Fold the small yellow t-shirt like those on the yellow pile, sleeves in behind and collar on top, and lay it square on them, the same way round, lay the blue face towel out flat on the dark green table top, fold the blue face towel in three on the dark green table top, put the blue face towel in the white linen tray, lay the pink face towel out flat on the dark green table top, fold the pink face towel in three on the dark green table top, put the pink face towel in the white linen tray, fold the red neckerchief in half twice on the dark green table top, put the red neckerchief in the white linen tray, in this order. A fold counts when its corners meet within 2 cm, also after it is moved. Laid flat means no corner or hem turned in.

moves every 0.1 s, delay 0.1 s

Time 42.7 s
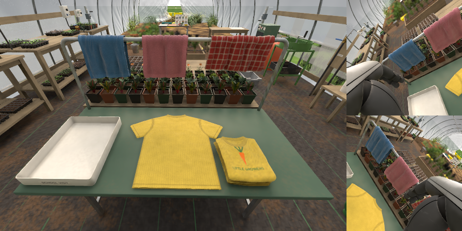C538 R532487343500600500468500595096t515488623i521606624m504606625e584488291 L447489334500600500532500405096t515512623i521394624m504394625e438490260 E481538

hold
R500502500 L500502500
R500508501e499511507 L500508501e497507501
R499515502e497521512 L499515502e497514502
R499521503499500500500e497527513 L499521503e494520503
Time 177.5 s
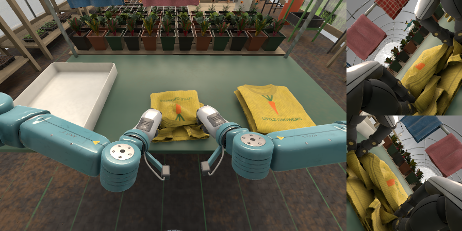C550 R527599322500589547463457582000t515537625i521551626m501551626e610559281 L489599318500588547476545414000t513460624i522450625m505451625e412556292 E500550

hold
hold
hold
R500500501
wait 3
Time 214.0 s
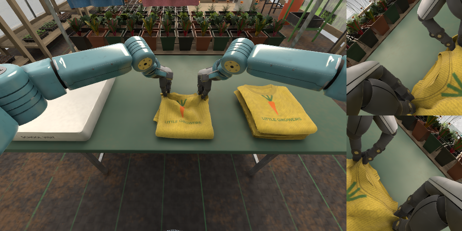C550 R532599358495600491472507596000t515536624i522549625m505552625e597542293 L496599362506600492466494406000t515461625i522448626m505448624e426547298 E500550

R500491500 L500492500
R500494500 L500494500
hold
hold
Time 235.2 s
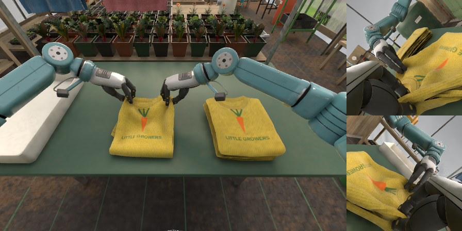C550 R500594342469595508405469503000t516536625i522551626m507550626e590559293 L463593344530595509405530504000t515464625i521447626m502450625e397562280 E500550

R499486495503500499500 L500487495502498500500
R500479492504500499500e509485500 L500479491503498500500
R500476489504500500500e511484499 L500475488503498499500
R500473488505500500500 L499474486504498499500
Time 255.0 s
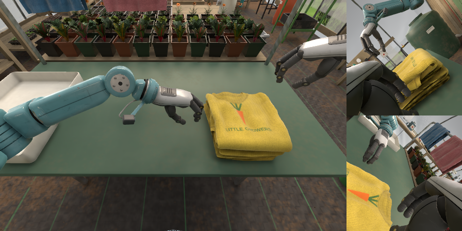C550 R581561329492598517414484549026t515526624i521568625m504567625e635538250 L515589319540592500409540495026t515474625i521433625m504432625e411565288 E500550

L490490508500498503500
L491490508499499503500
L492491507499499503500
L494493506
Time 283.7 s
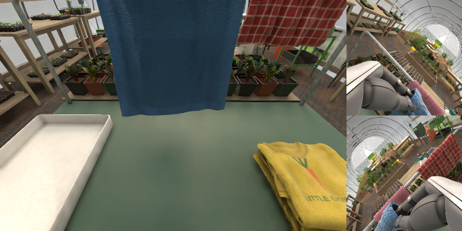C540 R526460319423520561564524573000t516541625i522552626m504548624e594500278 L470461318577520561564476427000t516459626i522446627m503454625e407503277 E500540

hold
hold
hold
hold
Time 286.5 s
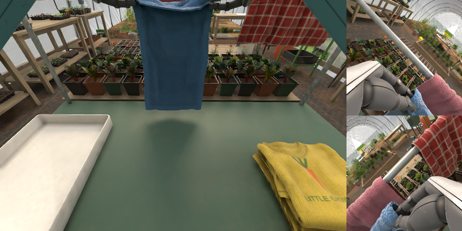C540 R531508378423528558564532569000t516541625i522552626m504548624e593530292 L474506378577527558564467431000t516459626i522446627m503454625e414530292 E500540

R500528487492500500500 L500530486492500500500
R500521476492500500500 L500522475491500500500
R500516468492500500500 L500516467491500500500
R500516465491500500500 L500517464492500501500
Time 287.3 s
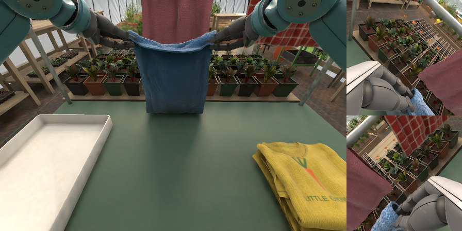C540 R531529357424539551565547560000t516541625i522552626m504548624e603539288 L474527356577539551564453440000t516459626i522446627m503455625e403539287 E500540

R500525470493500500500 L500525469493501500500
R500525470493500499500 L500526469493501500500
R500525471493500499500 L500526470493500500500
R500524473493499500500 L500526473494500501500
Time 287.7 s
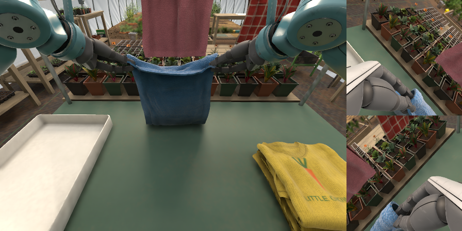C540 R531540343424544547565552555000t516541625i522552626m504548624e608543284 L474539342577544547564447444000t516459626i522446627m503455625e398544284 E500540

R500523475494499500500 L500523476494501501500e491507493
R500519481496500500500 L500518481495501500500e492503493
R500513487497500500500 L500513486497500500500
R500506493 L500507493
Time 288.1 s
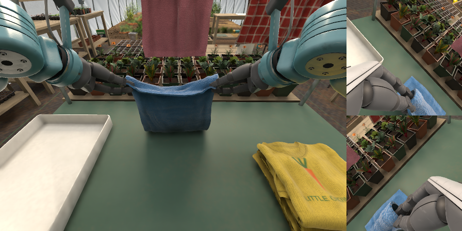C540 R531549334424547544564556552000t516541625i522552626m504548624e611547282 L474548332577547543564443448000t516459626i522446627m503455625e394547281 E500540

R500502498
hold
hold
hold
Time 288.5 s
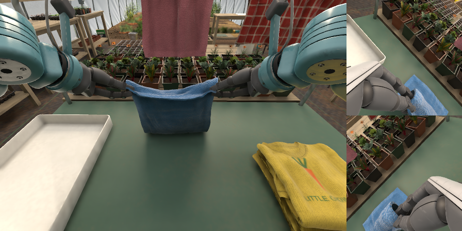C540 R531550332423548543564557551000t516541625i522552626m504548624e612547281 L474549331577548543564443449000t516459626i522446627m503455625e394547280 E500540

hold
hold
hold
hold
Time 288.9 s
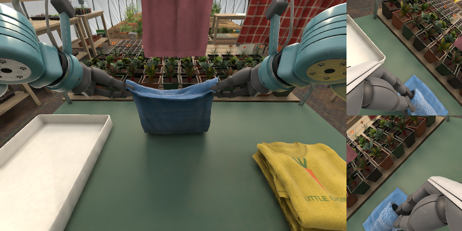C540 R531550333423548543564557551000t516541625i522552626m504548624e612547281 L474549331577548543564443449000t516459626i522446627m503455625e394547280 E500540

hold
hold
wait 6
R500500502 L500500502 B499500500
R500500504 L499500504 B497500500
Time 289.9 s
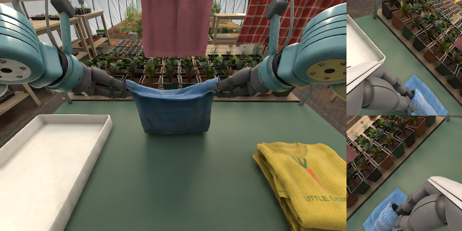C540 R531550333423548543564557551000t516541625i522552626m504548624e612547281 L474549331577548543564443448000t516459626i522446627m503455625e394547280 E500540

R500500505 L500500505 B495500500
R500500506 L500499506 B493500500
R500500507 L500499507 B492500500
R500500509 L500500509 B491500500
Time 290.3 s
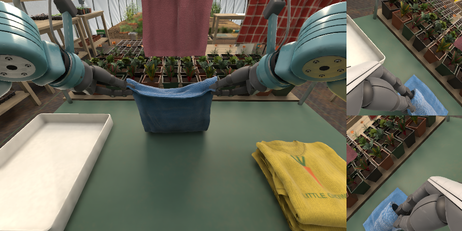C540 R531550335423548543564557551000t516541625i522552626m504548624e611547282 L474549334577548543564443449000t516459626i522446627m503455625e394547281 E500540

R500500511 L500500511 B490500500
R500500512 L499500512 B488500500
R500500513 L499500512 B487500500
R500499513 L500500513 B486500500
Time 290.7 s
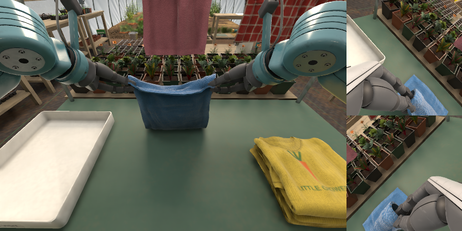C540 R531550339423548543564557551000t516541625i522552626m504548624e610548282 L474549338577548543564443449000t516459626i522446627m503455625e395548282 E500540

R500500515 L500500515 B486500500
R500500516 L500500516 B485500500
R499500516e496497504 L500500516 B484500499
R500500516 L500500516 B484500499
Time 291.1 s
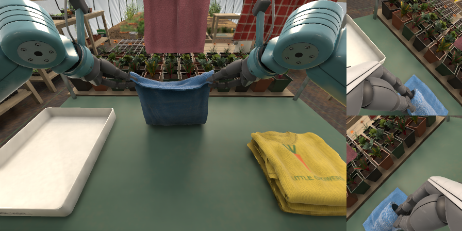C540 R531550346423548543564557551000t516541625i522552626m504548624e608548284 L474549344577548543564443449000t516459626i522446627m503455625e397548283 E500540

R500499516 L500499516 B484500500
R500499516 L499499517 B484500500
R500500516 L499500516e504497503 B484500500
R500500516 L500500515 B485500500
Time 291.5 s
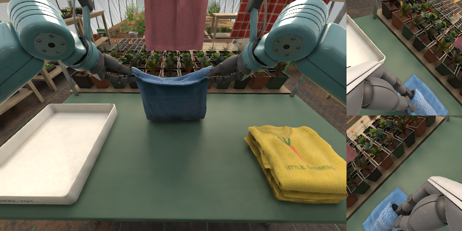C540 R531549352423548543564557551000t516541625i522552626m504548624e606547286 L474548351577548543564443449000t516459626i522446627m503455625e400548285 E500540

R500500516 L500500515 B485500500
R500501515 L500500515 B485500500
R500500513 L500500514 B486500500
R500500512 L499500513 B488500500
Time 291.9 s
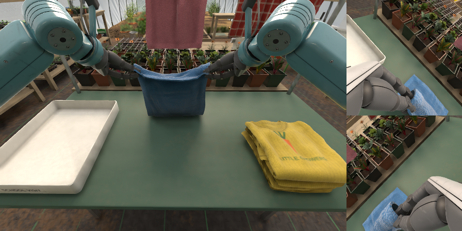C540 R531549359423548543564557551000t516541625i522552626m504548624e603546287 L474548358577548543564443448000t516459626i522446627m503455625e402547287 E500540

R500500513 L499500512 B489500500
R500500512 L500500511 B489500500
R500500509 L500500509 B490500500
R500500507 L500500508 B492500500
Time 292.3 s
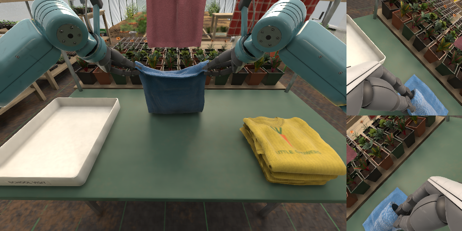C540 R531549364423548543564557551000t516541625i522552626m504548624e600546289 L473548363577548543564443448000t516459626i522446627m503455625e405547288 E500540

R500500507 L500500507 B494500500
R500500506 L500500505 B495500500
R500500503 L500500503 B497500500
L500500502
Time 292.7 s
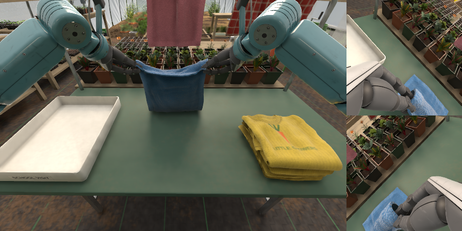C540 R531549367423548543564557551000t516541625i522552626m504548624e599546290 L473548366577548543564443449000t516459626i522446627m503455625e406546289 E500540

R500500501
hold
hold
hold
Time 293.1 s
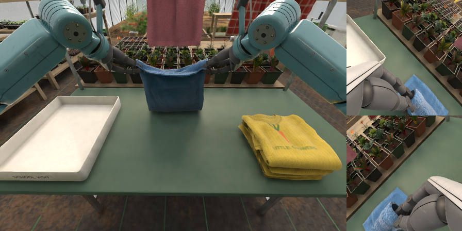C540 R531549368423548543564557551000t516541625i522552626m504548624e598546290 L473548367577548543564443449000t516459626i522446627m503455625e407546289 E500540

hold
hold
hold
hold
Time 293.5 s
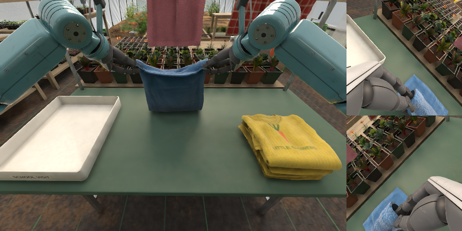C540 R531549368423548543564557551000t516541625i522552626m504548624e598546290 L473548367577548543564443448000t516459626i522446627m503455625e407546289 E500540

hold
hold
hold
hold
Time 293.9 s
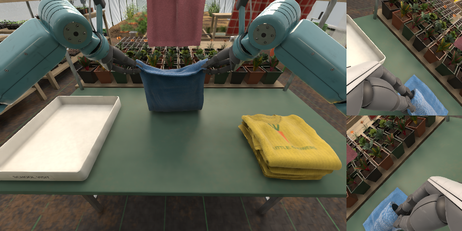C540 R531549368423548543564557551000t516541625i522552626m504548624e598546290 L473548367577548543564443449000t516459626i522446627m503455625e407546289 E500540

hold
R500505494498500500500 L500505494498500500500
R500511487496500500500 L501511487496500500500
R501517481493500500500 L501517481493500500500
R501521477492500500500 L501521476491500500500
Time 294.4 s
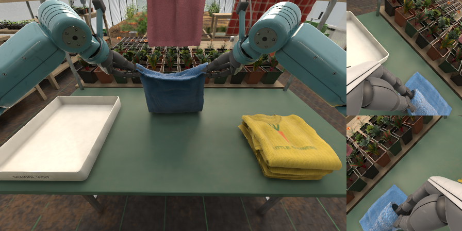C540 R531552364423549541564559549000t516541625i522552626m504548624e599547289 L474552363577549541564441451000t516459626i522446627m503455625e406548289 E500540

R501523475491500500500 L501523474491500500500
R501524474490500500500 L500523474491500500500
R501523475490500500500 L501524475490500500500
R501524475490499500500 L501525475489500500500
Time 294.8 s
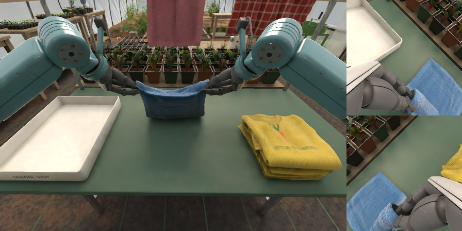C540 R531562353424554535564565540000t515541625i522552626m504548624e603551287 L474562352577554535564435459000t516459626i522446627m503455625e402552286 E500540

R501524476490499500500 L501525475489501500500
R501524476490500500500e507506494 L500525476490501500500t504461481e493506494
R501525476490500500500e507506494 L500525476491500500500
R501525477491500500500 L500525476491500500500
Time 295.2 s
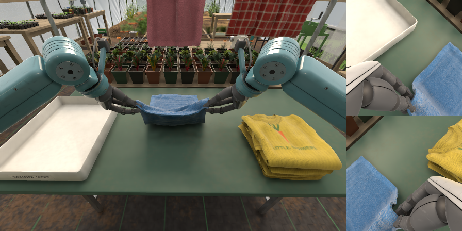C540 R532573342423559526564570531000t515541625i522552626m504548624e606555284 L474572341577559526564430469000t516459626i522446627m503455624e400555284 E500540

R500525477491499500500 L500526477491500500500
R500525477491499499500 L500527478491500500500
R500526477491500500500 L500527477491500500500
R501526478491500500500 L500526477491500500500
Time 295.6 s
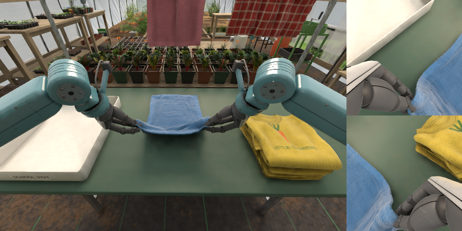C540 R532584332423562518564573522000t515541625i522552626m504548624e609559281 L474584330577561519564426479000t516459626i522446626m503455624e397560280 E500540

R501526478491500500500 L500526477491501500500
R500526478491500500500 L500526477490501500500
R500526477491500500500 L500526477490500500500
R500525477491500500500 L500526477491500500500
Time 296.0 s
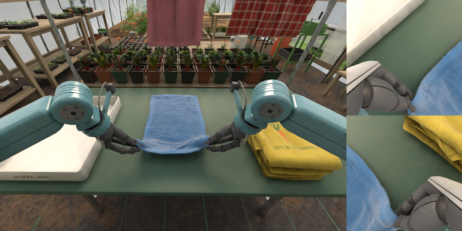C540 R532595322423563510564576512000t515541625i522552626m504548624e611564278 L474595320577563510564424489000t516459626i522447626m503455624e395565277 E500540

R500522477492500500500 L500522476493500500500
R500517477494500500500 L500517476494500500500
R500511480496499500500e506501493 L500511480496500500500
R500506485 L500506485497501500500
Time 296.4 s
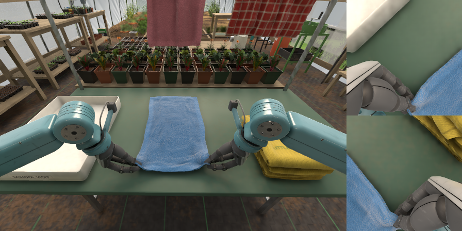C540 R532604312423564504564577504000t515541625i522552626m504548624e613568274 L474604310577564504564423496000t515459626i522447626m503455624e393569273 E500540

R500502492499500500500 L500502492
R500501497
L500500500
hold
hold
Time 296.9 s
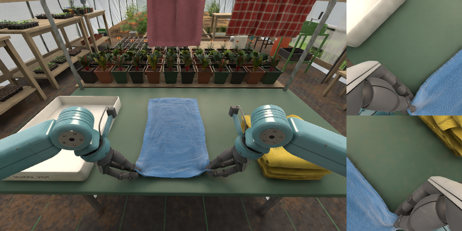C540 R532605309423564502564577503000t515541625i522552626m504548624e614568273 L474605307577564502564423497000t515459626i522447626m503455624e392570272 E500540

hold
Rt503530486i497479490m501494496 Lt503465484i497521490m502506496
Rt502513494i498495498m500503499 Lt501483493i498508495m501496499
Rt500494499i499507499m500512500 Lt500507499i499491500m500488501
Rt500486500i500512499m500516501 Lt500513499i499488500m499485501
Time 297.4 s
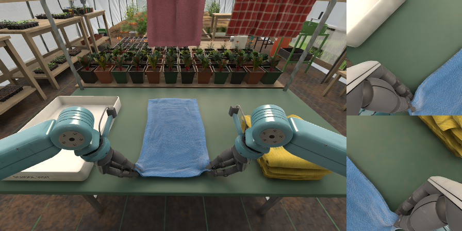C540 R532605309423564502564577503000t515542624i521554627m504550624e614568273 L474605307577564502564423497000t515458626i522445626m505453624e392570272 E500540

Rt500483501i500512498m500517502 Lt499516498i499490499m499484501
Ri499510499m500513502 Lt498512499m499486501
Rt500496500i499507499m500506501 Lt499504499i500498499m500493500
Rt500501500i499500500m500499500 Lm500498500
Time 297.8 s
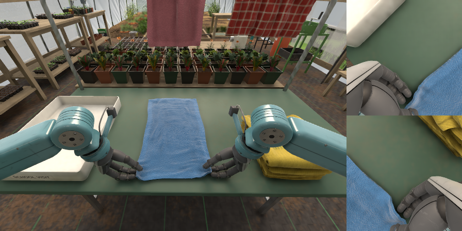C540 R532605309423564502564577503026t515527624i521568625m504568625e614568273 L474605307577564502564423497024t515473624i521434625m504434625e392570272 E500540

Ri500497501 Lt500499500i500501500m500501500
R501501500m500498500
R503500500 L498500500
R505500500 L495500500
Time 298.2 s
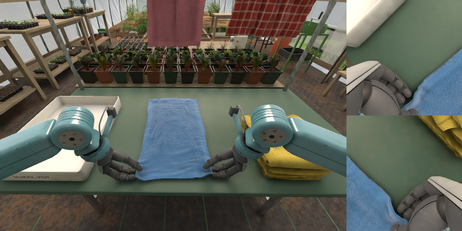C540 R532605309423564502564577503023t515528624i521566626m504566625e614568273 L474605307577564502564423497023t515472624i521435625m504434625e392570272 E500540

R507500500 L492500500
R510499500 L489499500
R513497500 L487498500
R514496500 L486496500
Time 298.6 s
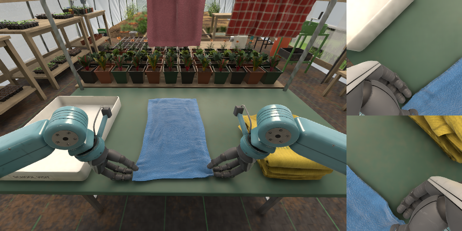C540 R536605309423564502564577503022t515528624i521566626m504566625e617568271 L470605307577564502564423497023t515472624i521435625m504434625e390569270 E500540

R511494500501498499500 L489494500501501501500
R506491500502495497500 L494491500503505503500
R502489501503492496500 L498489500504508504500e501490506
R500489501504491495500 L500489501504509505500
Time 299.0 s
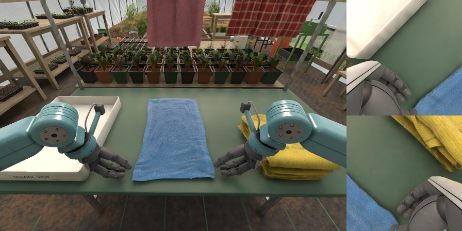C540 R540602309425566500566575508022t515528624i521566626m504566625e619565269 L466602307575566500566425492023t515472624i521435625m504434625e387567268 E500540

R500490500504491495500 L500490501504509505500
R500490500504491496500 L500490500504509504500
R500491501504491496500 L500491500504508504500
R500491501504491496500 L501491501504508504500
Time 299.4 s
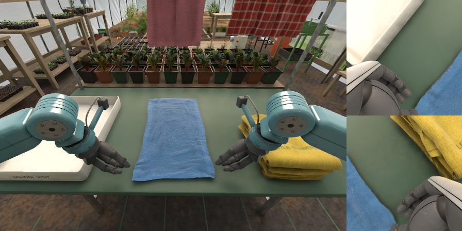C540 R540597309430571495569570521022t515528624i521566626m504566625e618563271 L466597307570571495569430479023t515472624i521435625m504434625e388563271 E500540

R499492501503492496500 L501492501503509504500
R499493500504492496500 L501493500503509504500
R499495500504491496500 L500495501504508504500
R500495501504491496500 L500496501504508504500
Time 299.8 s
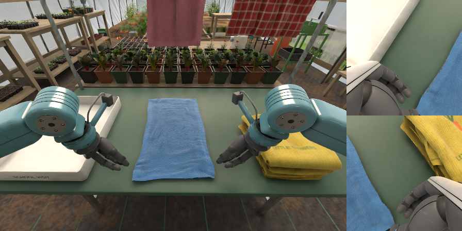C540 R540594309435576490569564534022t515528624i521566626m504566625e617561274 L466594307565576490569436466023t515472624i521435625m504434625e390561273 E500540

R499496501504491495500 L501496500504510505500
R498497500505489494500 L502496500505512506500
R497497499505488494500 L503497501506512506500
R496497499506487494500 L504497501506512506500
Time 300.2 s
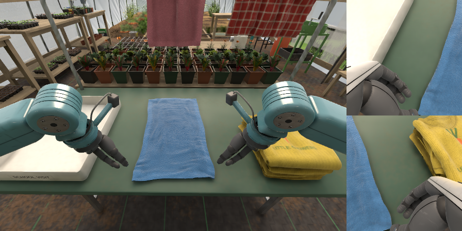C540 R540593309443581486568555548022t515528624i521566626m504566625e615559276 L466593307557581486568444451023t515472624i521435625m504434625e391560275 E500540

R495497499506487494500 L506497501506512506500e506493508
R495498499506488494500 L507498501506513506500e505487508
R494498499505488494500e495492507 L507498501506513506500e506487508
R494498499505487494500e496486507 L507498500505512506500e507492508
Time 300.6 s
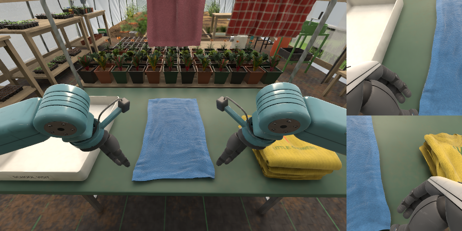C540 R538592308454587484562545565022t515528624i521566626m504566625e612558279 L468592307546587484561456435023t515472624i521435625m504434625e394557279 E500540

R493498499506487494500e496486507 L507498500505512506500
R494498499506488494500 L508498500506512506500
R494499498505488494500 L507499500506513506500e507493506
R494499499505488494500 L507499500506513506500e506487506
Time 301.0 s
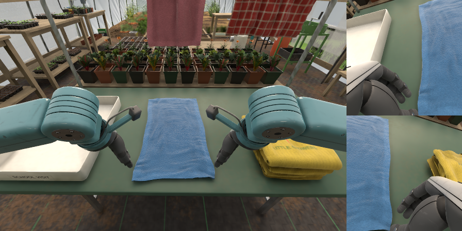C540 R536591308466592483552533579022t515528624i521566626m504566625e610553282 L471591307535592484552467421023t515472624i521435625m504434625e397554282 E500540

R494500499505488494500 L506499500505512506500e505487506
R495500500505488495500 L505500500505511506500e505492505
R495500500505489495500 L505500500505511505500
R495501499505489495500 L505501500505511505500
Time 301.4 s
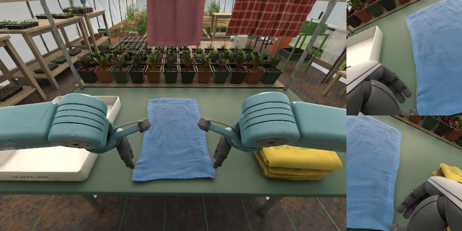C540 R534591307476596485539523589022t515528624i521566626m504566625e608552284 L473591307523596486539478411023t515472624i521435625m504434625e399550284 E500540

R495502499505489495500 L505502500505511505500
R496502500505489495500 L505502500505511505500
R496502500505489495500 L505502499505511505500
R495502499505489495500 L504503499505510505500
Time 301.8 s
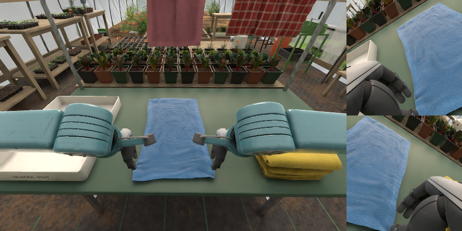C540 R533592307486598490525514596022t515528624i521566626m504566625e606551285 L475592307514599490525487404023t515472624i521435625m504434625e401549286 E500540

R495503499505489494500 L504503499505510506500
R496504499505489494500 L504503499505511506500
R496504499505490495500 L504504500505511505500
R496504499505489495500 L504505499505511505500
